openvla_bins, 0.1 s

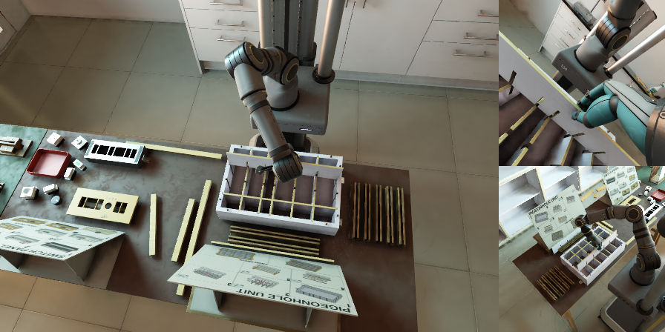R 113 -15 1051, 3 41 91, 18 -90 39, 0, tips 13 33 104, 18 45 105, 4 46 105. Base. Camera 1079, -8 -47 -88

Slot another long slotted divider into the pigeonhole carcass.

128 129 129 128 129 128 0 128 128 128 128 128 128 128 128 128 128 128 128
